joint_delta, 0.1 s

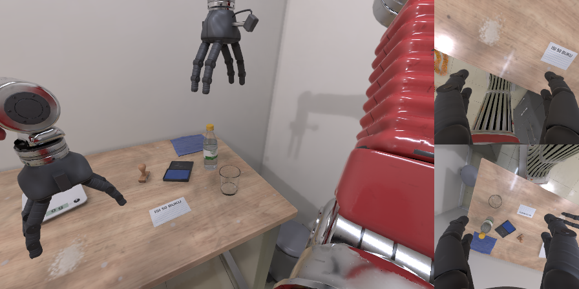R joints 3 139 14 89 -41 99 100, 389 -437 419, 0 0 -100, 0 100 0, 126, tips 18 -74 147, 18 74 147, -18 74 147, -18 -74 147. L joints 103 4 -84 84 -81 98 -9, 465 -77 190, 0 0 -100, 0 -100 0, 126, tips 18 74 147, 18 -74 147, -18 -74 147, -18 74 147. Torso joints 425. Camera 92 -70 496, 56 -67 -48, -77 -64 0

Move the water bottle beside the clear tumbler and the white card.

R508516511461512535486500 L510501506507502505507500 T475
